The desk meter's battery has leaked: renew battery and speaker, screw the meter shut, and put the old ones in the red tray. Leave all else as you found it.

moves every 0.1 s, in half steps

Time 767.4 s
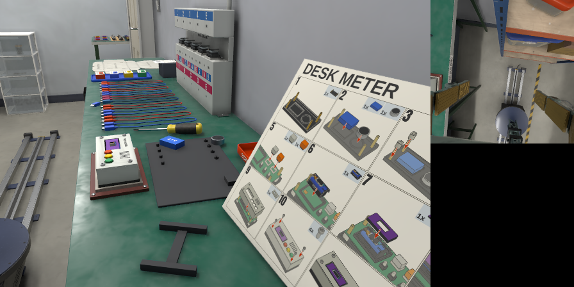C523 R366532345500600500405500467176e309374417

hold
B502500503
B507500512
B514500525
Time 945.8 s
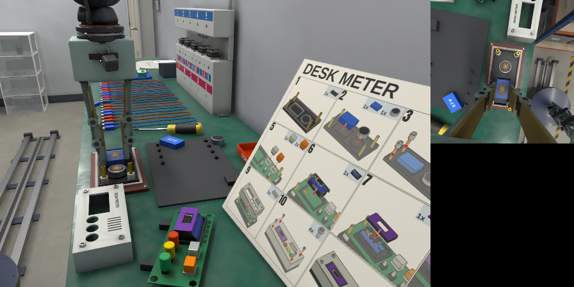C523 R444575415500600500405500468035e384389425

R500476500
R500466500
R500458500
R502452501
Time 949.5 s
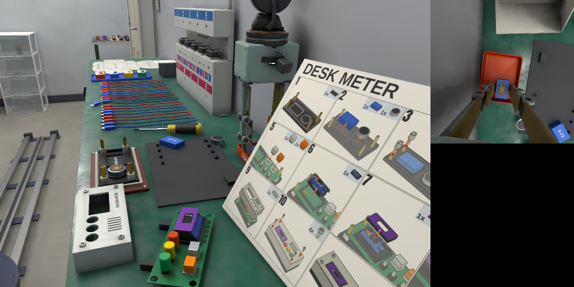C523 R529577429500600500404500473046e422442435

R500474500
R488458501
R472448502
R460450504500496500508
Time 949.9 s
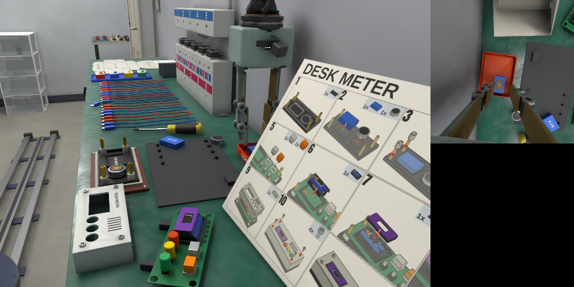C523 R525568430501600500404501473046e418435435

R455460509499486502500
R441474515499476502500
R419484522501470503500
R401488526501468503500
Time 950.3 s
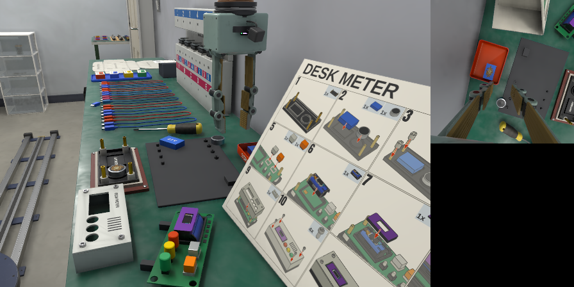C523 R510563433502600500411502455054e410418437

R396496528500466504500
R394498527500466504500
R394500527500468504500
R400502525500468504500
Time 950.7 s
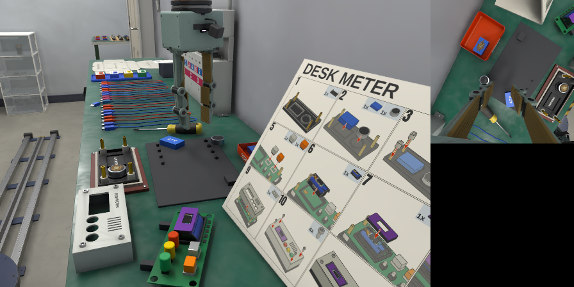C523 R486563439502600500425502434054e397401440

R414506523500466504500
R435512518499468506500
R459516510501474507500
R479516505502482505500
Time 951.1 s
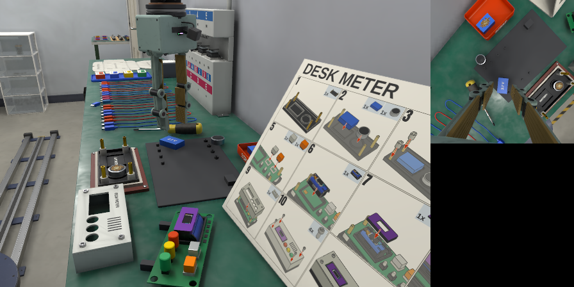C523 R474565443501600500441501419054e391395443

R493508501
R499502502501498503500
hold
hold
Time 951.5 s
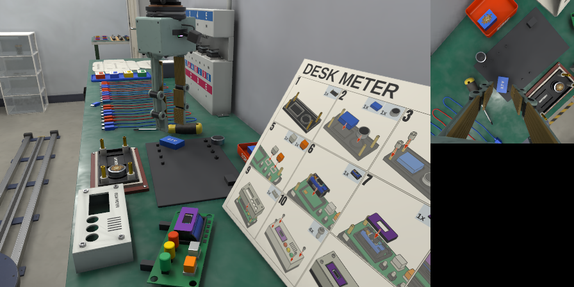C523 R473566443500600500443500418054e392395443

R500518500
R500536500
R500546500
R500538500
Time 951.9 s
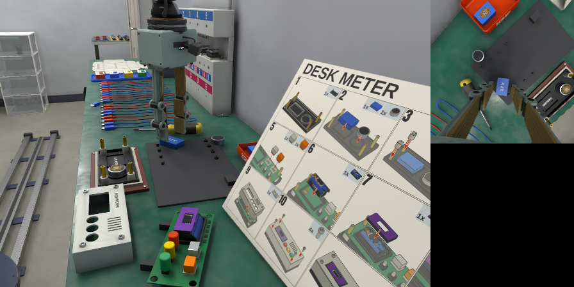C523 R473573443500600500443500418054e395399443

R500528500
R500518500
R500508500
hold
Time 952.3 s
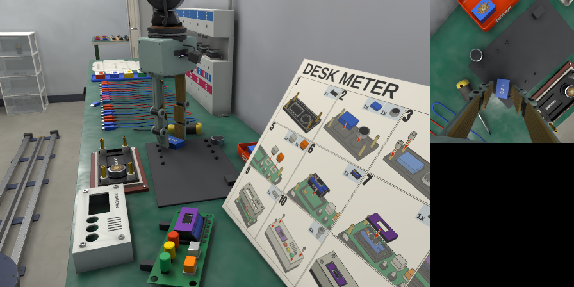C523 R473577443500600500443500418054e397402443

hold
R500500500500500500477
hold
hold
hold
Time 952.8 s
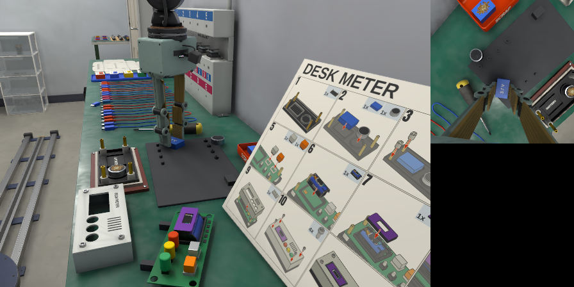C523 R473577443500600500443500418035e398402443

hold
hold
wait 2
R500488500
R500472500
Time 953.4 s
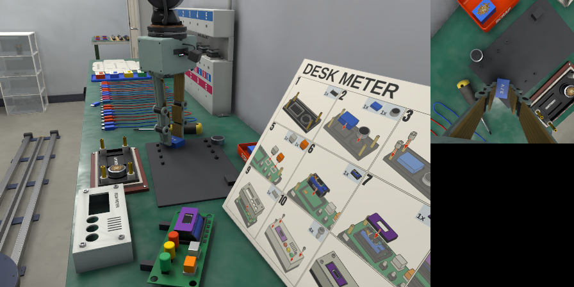C523 R473575443500600500443500418035e397401443

R500450500
R497438496500502500500
R486444488499510502500
R474460476499522502500
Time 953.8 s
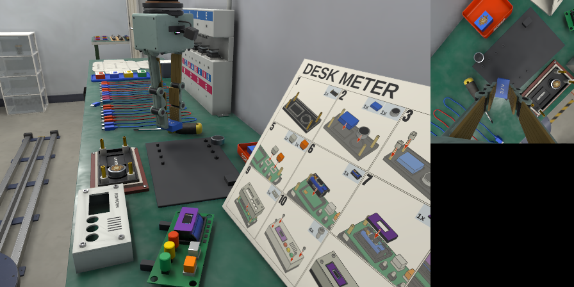C523 R472563442501600500438500421035e391394442

R455478457499530502500
R439486439501536503500
R431492433502538501500
R429498432501538503500
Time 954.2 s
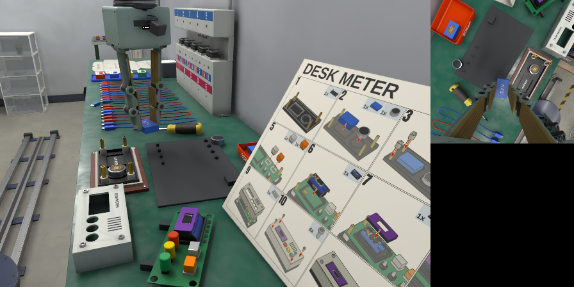C523 R458561429501600501419502441035e383386435

R431502433498536504500
R437506439498534504500
R452512453498532504500
R467520467498526504500
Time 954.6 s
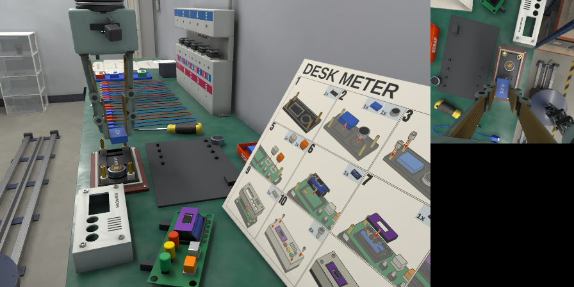C523 R446562417501600501407502464035e377382427

R483536485496514503500
R496544495
R499542502
R499532502500500500500
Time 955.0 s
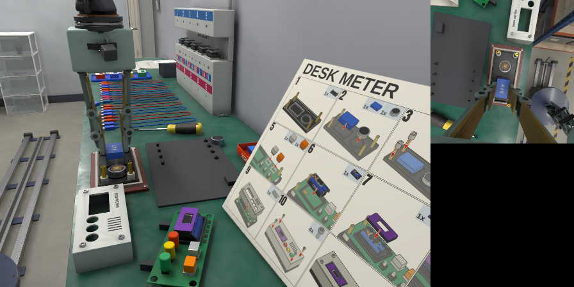C523 R444571416500600500406500467035e382386425

R500518500
hold
hold
hold
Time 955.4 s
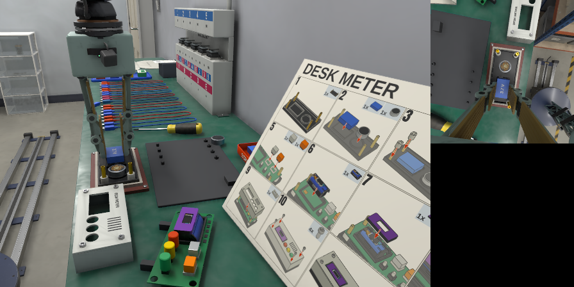C523 R444573415500600500405500467035e383387425

R500504500
R500508500
R500510500
R500508500
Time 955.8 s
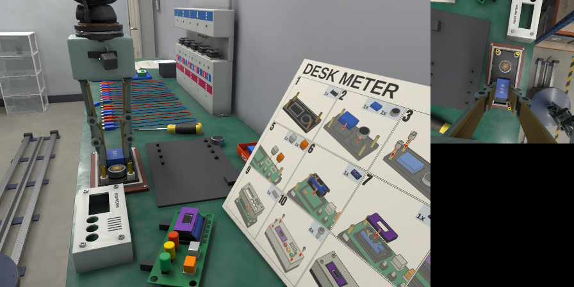C523 R444574415500600500406500467035e384388425

R500510500
R500514500
hold
hold
R499504502
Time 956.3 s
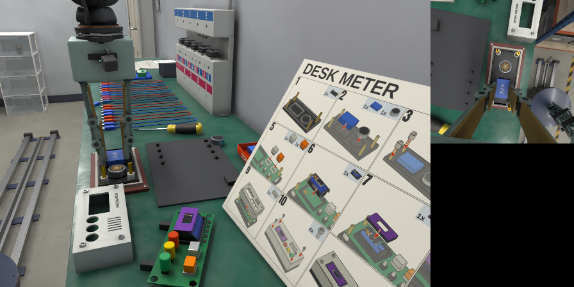C523 R444575415500600500406500467035e385389425

R499502502500500500511
R500500500
hold
R500500500
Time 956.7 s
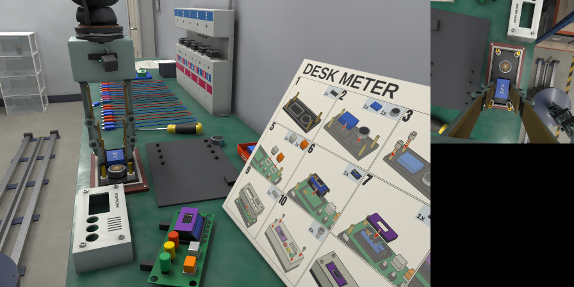C523 R444575415500600500406500467046e384389425

R500498500
R500488500
R500476500
R501460494
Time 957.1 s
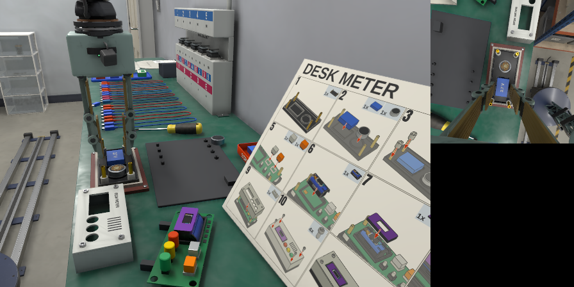C523 R444571415500600500406500467046e383387425

R506450483
R516450456
R524464431
R526488432
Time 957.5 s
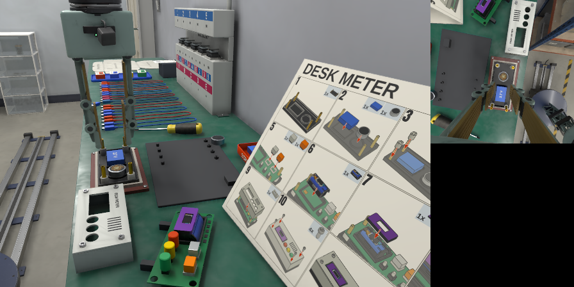C523 R448562405500600501406500467046e378383421

R518510451
R508534475
R503546490
R500546500
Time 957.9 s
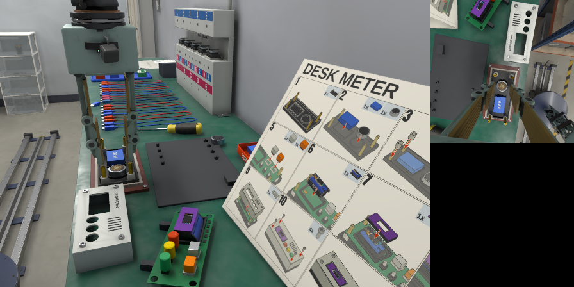C523 R450569400500600501405500467046e382388415

R499538502
R499528502498500499500
R502518501
R500508500
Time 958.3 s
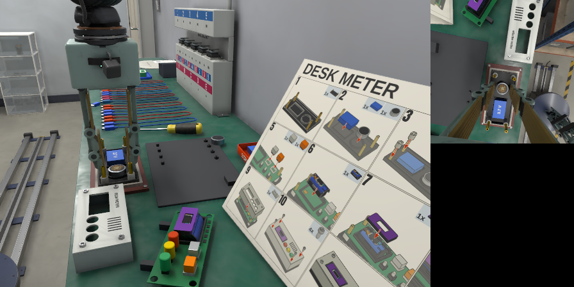C523 R450575400500600500406500467046e386392415

hold
hold
R500500500500500500485
hold
hold
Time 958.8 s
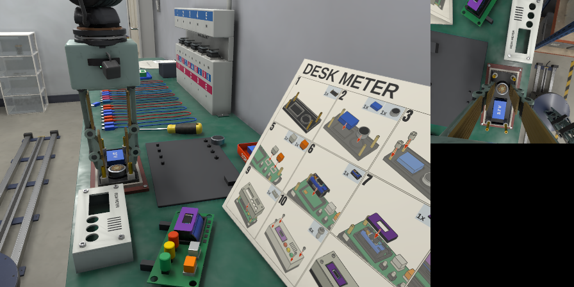C523 R450575400500600500406500467039e386392415

hold
hold
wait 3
R500494500
R500488500
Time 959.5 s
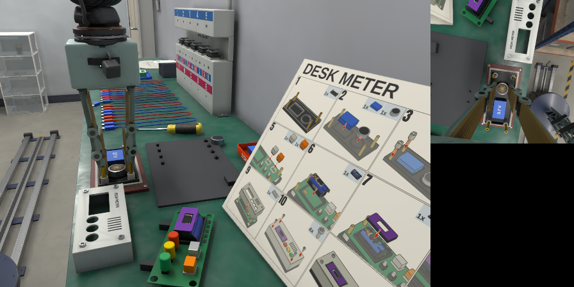C523 R450574400500600500406500467035e386392415

R500476500
R500466500
R500456500
R504452500
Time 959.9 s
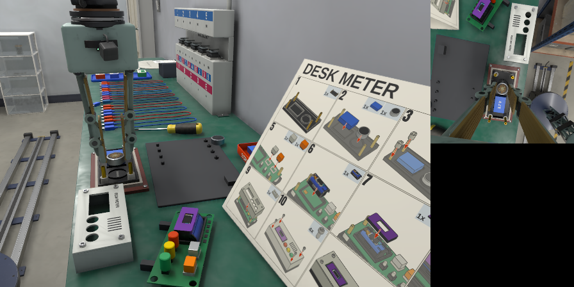C523 R450566400500600500406500467035e382388416

R518460505
R540472509
R567486514499502502500
R587494518
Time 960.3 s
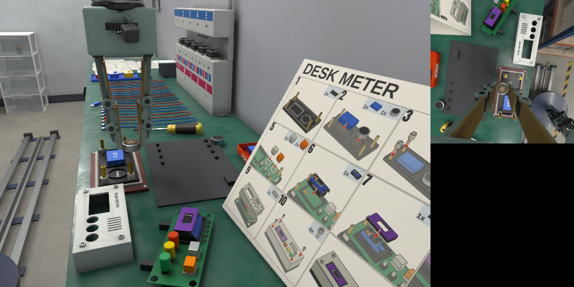C523 R461560402499600500405499468035e382388418

R597498521501502498500
R599502522500502496500
R600502520500502496500
R602502521500502496500
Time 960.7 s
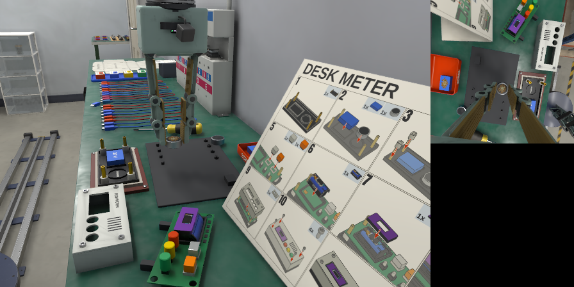C523 R482560407498600500405498470035e393399421

R601502522500502496500
R599502522500502496500
R600504520
R600504520501502494500
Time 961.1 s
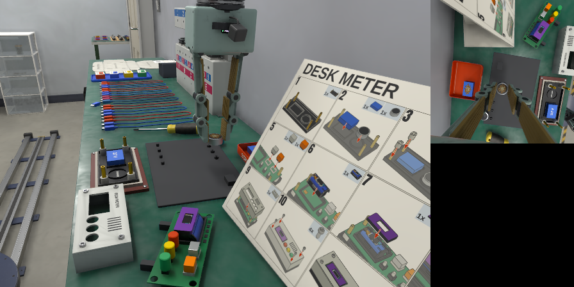C523 R504560411497600500404497471035e405413424

R599508522
R599514522500502496500
R596524520500502496500
R586532517
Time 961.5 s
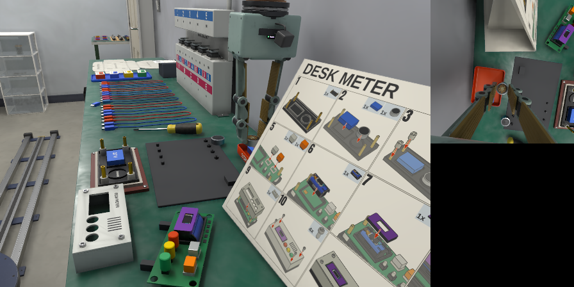C523 R525564416497600500404497472035e417433427

R561538513499502493500
R537544508
R517542502
R505538498
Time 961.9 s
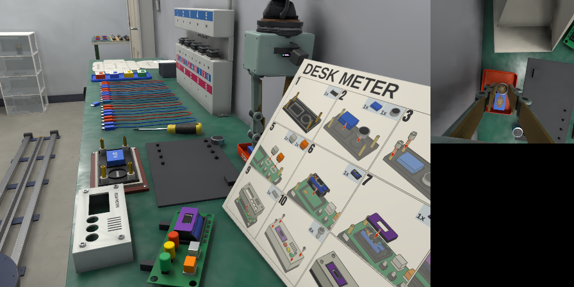C523 R532572417499600500404499473035e423445428

R498532499
R500520500
R500514500
R500510500
